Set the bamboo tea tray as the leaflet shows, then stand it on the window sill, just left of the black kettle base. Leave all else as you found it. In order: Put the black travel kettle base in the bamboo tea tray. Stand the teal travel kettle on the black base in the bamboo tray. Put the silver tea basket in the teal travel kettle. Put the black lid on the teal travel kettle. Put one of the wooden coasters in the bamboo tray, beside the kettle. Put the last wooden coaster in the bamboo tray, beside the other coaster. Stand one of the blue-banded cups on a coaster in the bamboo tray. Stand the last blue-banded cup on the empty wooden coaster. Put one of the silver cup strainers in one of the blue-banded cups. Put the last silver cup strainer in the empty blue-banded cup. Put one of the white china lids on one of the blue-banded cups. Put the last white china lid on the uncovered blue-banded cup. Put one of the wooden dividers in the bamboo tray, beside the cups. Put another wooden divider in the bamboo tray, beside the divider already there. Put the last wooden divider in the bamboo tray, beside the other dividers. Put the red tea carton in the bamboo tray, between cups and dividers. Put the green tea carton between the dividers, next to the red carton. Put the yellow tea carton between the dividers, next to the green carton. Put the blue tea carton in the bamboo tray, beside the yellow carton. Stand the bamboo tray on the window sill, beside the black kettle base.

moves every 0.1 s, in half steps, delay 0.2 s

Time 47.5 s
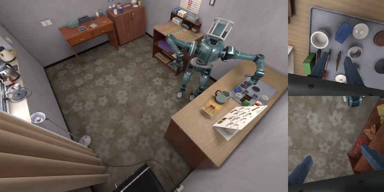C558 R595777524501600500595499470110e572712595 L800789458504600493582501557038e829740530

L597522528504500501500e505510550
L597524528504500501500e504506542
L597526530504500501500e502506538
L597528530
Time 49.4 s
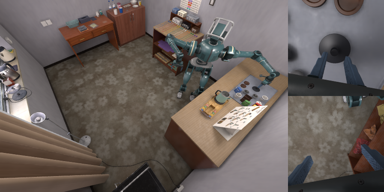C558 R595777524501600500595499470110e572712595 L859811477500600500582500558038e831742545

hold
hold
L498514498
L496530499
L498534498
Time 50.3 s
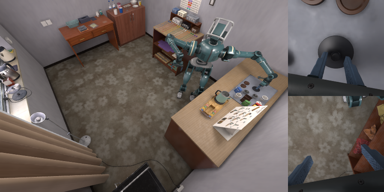C558 R595777524501600500595499470110e572712595 L858819476500600500582500558038e830743542

L500504500
hold
L500500500500500500479
hold
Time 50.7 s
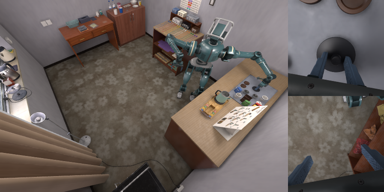C558 R595777524501600500595499470110e572712595 L858821476500600500582500557038e830743542

hold
hold
hold
hold
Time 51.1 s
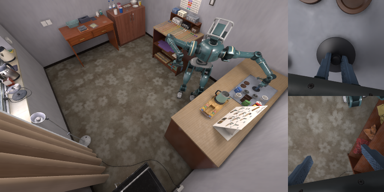C558 R595777524501600500595499470110e572712595 L858821476500600500582500557021e830743542

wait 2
L490478497
L475456492
L447448485
L424446477
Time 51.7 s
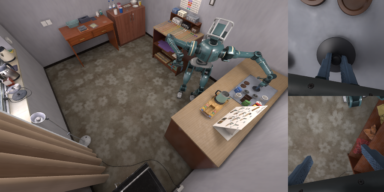C558 R595777524501600500595499470110e572712595 L856816475500600500582500557021e831743544

L411450472
L407454473
L405458471500500500500e499502480
L405462471e498504472
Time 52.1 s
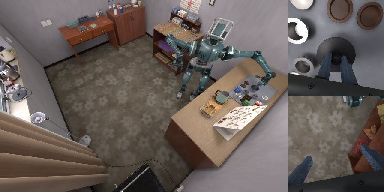C558 R595777524501600500595499470110e572712595 L837805470500600500582500557021e831741544

L405464471e497500464
L403464472e496494456
L403466470e493494452
L403468470e490496443
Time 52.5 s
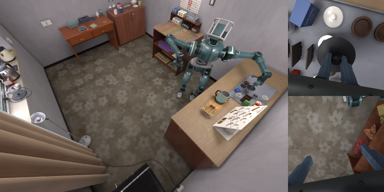C558 R595777524501600500595499470110e572712595 L816797463501600500582500557021e830741537

L403468470
L403470472500500500500
L403472472
L403472470
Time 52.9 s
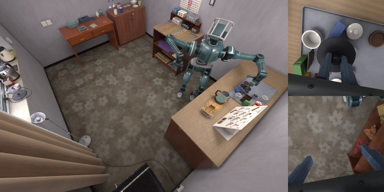C558 R595777524501600500595499470110e572712595 L795790456501600500582500557021e827740524

L400474468
L400474468e457482423
L401476470e453476426
L401478470e447482427
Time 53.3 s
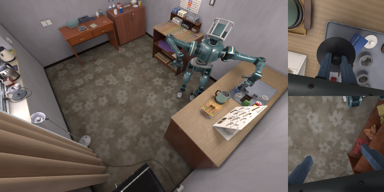C558 R595777524501600500595499470110e572712595 L773784449501600500582499557021e819737507

L401480470e444486431
L401482470e436484433
L401484470
L401488470
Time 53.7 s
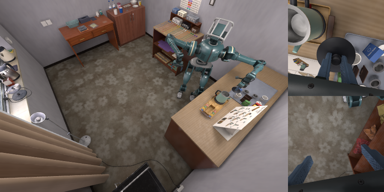C558 R595777524501600500595499470110e572712595 L751780443501600500582499558021e807733491

L411496472
L424504475
L447514483
L468520490
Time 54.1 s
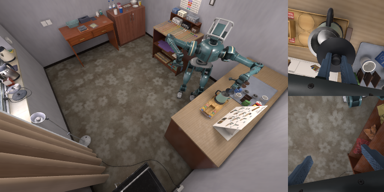C558 R595777524501600500595499470110e572712595 L731779436501600500582499557021e791732480

L485514496
hold
hold
L502500500
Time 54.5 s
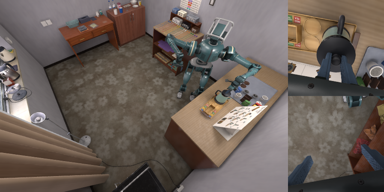C558 R595777524501600500595499470110e572712595 L727781435501600499582500558021e788733478

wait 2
L500510498502500500500
L500522498502500502500
L498524498502500502500
L500516500
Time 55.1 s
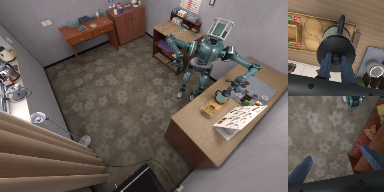C558 R595777524501600500595499470110e572712595 L727783435500600500582500557021e788734478

L500508500
hold
hold
L500500500500500500511
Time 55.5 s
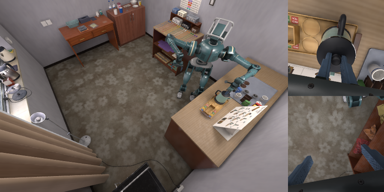C558 R595777524501600500595499470110e572712595 L727786435500600501582500558021e788735478

hold
hold
hold
hold
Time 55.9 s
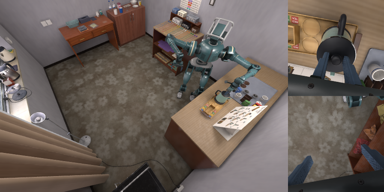C558 R595777524501600500595499470110e572712595 L727786435500600501582500558032e788735478

hold
L505470503500498500500e503478504
L516442510500496500540e511470508
L546446528500492500540
L577470543500488500540
L592492549500484500532
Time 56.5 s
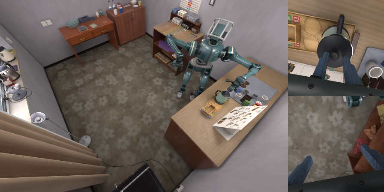C558 R595777524501600500595499470110e572712595 L729778436500600501581500559039e792731481

L592506551500482500500
L593516553500482500500
L593522553502482498500
L592526551502484498500
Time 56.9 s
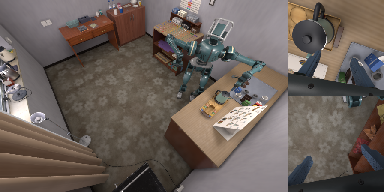C558 R595777524501600500595499470110e572712595 L749777447499600500573501569075e810734495

L592530551500484500500
L592532551500482500500
L590532550500484500500
L588536550502484500500
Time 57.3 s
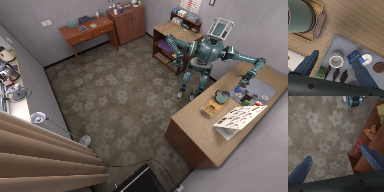C558 R595777524501600500595499470110e572712595 L769783459500600500563500578076e823738514

L586538550502484500500
Re500500500 L588540548500484498500e520518594
L588542548500484498500
L586544548500484500500
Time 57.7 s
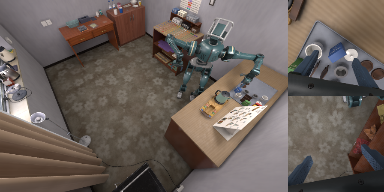C558 R595777524501600500595499470110e572712595 L789791470500600500553500585076e830741536

L586548548500484500500
L584550546500484500500
L579552545500486500500e493506562
L573554540500486500500e493506550
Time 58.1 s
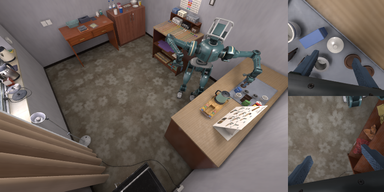C558 R595777524501600500595499470110e572712595 L808801481500600500542500591076e830743554

L561552532500488498500e493506537
L540546523500492498500
L522538513
L511522506
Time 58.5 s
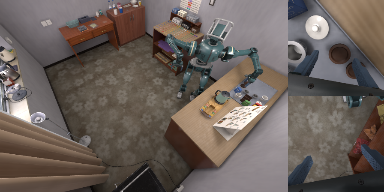C558 R595776524501600500595499470110e572712595 L822813489500600500533500594076e829744563

hold
L500500500
hold
L498504500
L498518498502498500500
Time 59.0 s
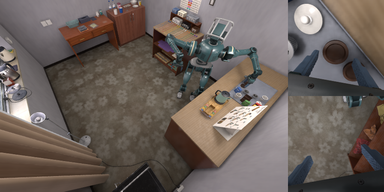C558 R595777524501600500595499470110e572712595 L825817490500600500533500594076e829744563

L499532496
L499532496
L500526500
L500514502
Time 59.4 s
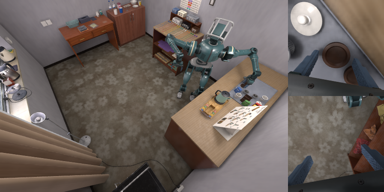C558 R595777524501600500595499470110e572712595 L824822490500600501532499595076e829744561

L500504500
hold
L500500500500500500484
hold
hold
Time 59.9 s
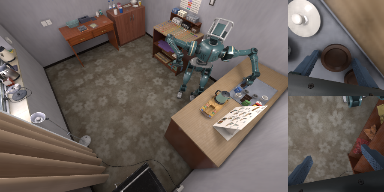C558 R595777524501600500595499470110e572712595 L824824490500600500532499595076e830744560

hold
hold
hold
L496474499e499502504
L489446494e499500506
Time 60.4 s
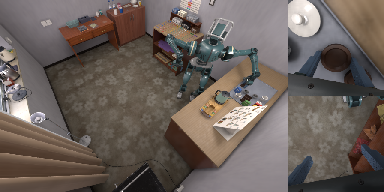C558 R595777524501600500595499470110e572712595 L824824490500600500532499595065e830744560

L469428478500502500500e501502494
L448426465
L435430453500504500500
L426440448500506500500
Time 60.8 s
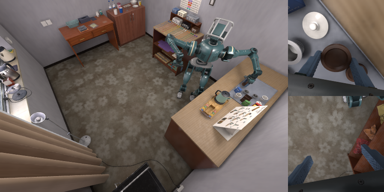C558 R595776524501600500595499470110e572712595 L818810485500600500533500594065e830744559

L419444445
L419450443500504500500
L417454443500506500500
L417456441
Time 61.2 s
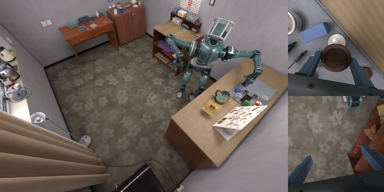C558 R595777524501600500595499470110e572712595 L801798474501600500536500593065e831742542

L417460441500504500500
L417462441500506500500
L415464442
L414466440500504500500
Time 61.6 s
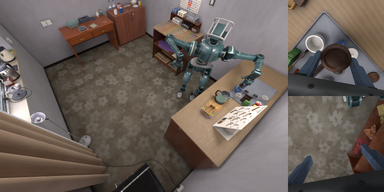C558 R595777524501600500595499470110e572712595 L782788460501600500540499592065e826739521

L412468438500506500500
L412470440498506500500e441474416
L412474440498504502500
L412476438498504502500
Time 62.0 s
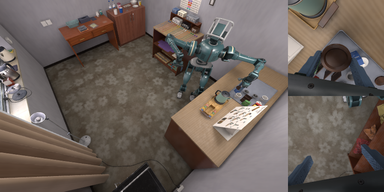C558 R595777524501600500595499470110e572712595 L763782447501600500543499590065e814735500

L412480438500506500500
L410484438500506500500
L410488438498506500500
L410494436
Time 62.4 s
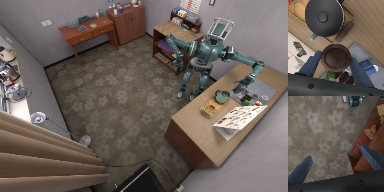C558 R595777524501600500595499470110e572712595 L744777433501600501546499589065e797731484

L412502436498504500500e400492454
L412510438498506500500e393492461
L414528440498506500500
L423548444498504500500
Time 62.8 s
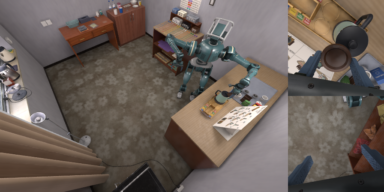C558 R595777524501600500595499470110e572712595 L724777419501600500549499587065e775729473

L448576459
L473598478498502500500
L490610489
L499612496e492550497
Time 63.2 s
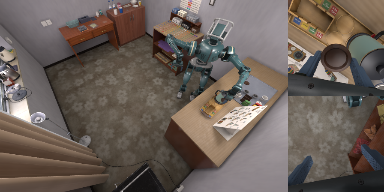C558 R595777524501600500595499470110e573712595 L711792411501600500551500586065e757736470

L502602498e492542501
L502588500
L502566500
L502548500
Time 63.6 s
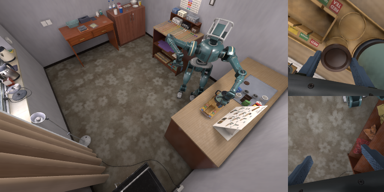C558 R595776524501600500595499470110e572712595 L711814410501600499552500586065e755747470

L500522500500500500500
hold
hold
L500500500
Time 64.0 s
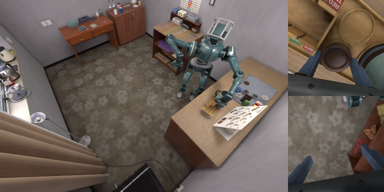C558 R595777524501600500595499470110e572712595 L711820410501600499552500586065e754750470

hold
L500504500
L502512502
L502516502498500498500
L502514500
L500508500500500500500
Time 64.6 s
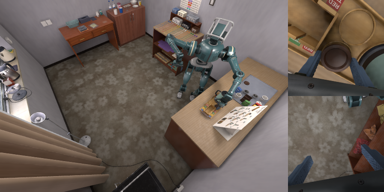C558 R595777524501600500595499470110e572712595 L712822411501600499552500586065e754751471

L500504500
hold
hold
L500500500500500500510
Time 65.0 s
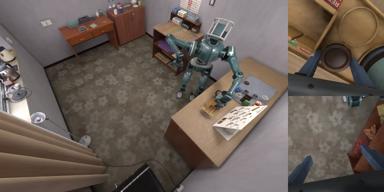C558 R595777524501600500595499470110e572712595 L712823411502600499552500586065e754752471

L500500500500500500505
hold
hold
hold
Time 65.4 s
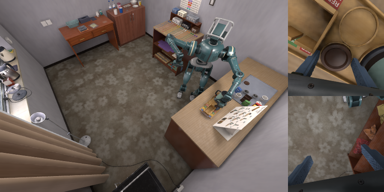C558 R595777524501600500595499470110e572712595 L712823411502600499552500586070e754752471

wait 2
L500468500
L500434500500500500506
L502408502
L502398502e516444496
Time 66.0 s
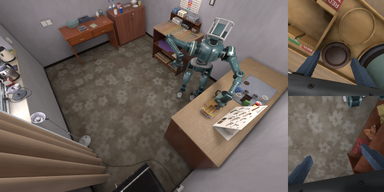C558 R595777524501600500595499470110e572712595 L712816410502600499552500586074e755748470

L500392500
L505394503
L524402513500502500500
L548418523500504500500
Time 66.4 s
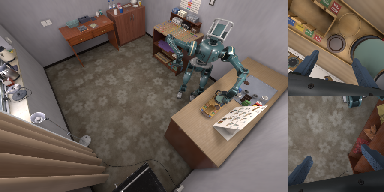C558 R595777524501600500595499470110e573713595 L712793411502600498551500586076e758737470

L574446536502506500500
L587472544502508500500
L594490551500508500500e608494535
L595500555502508500500e606496545
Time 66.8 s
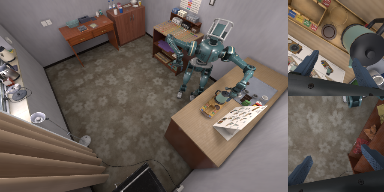C558 R595777524501600500595499470110e573713595 L726780418501600498555501583076e776732474

L593508555502508500500
L591512557502508500500
L591516559502508500500
L591518559502508500500
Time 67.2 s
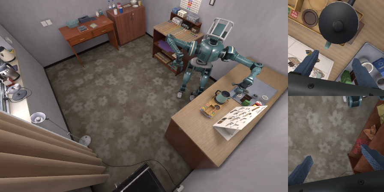C558 R595777524501600500595499470110e572712595 L747781430501600498560501580076e798732485

L590520562502508500500
L586522562502508500500
L586524562500508500500
L586526564500508500500
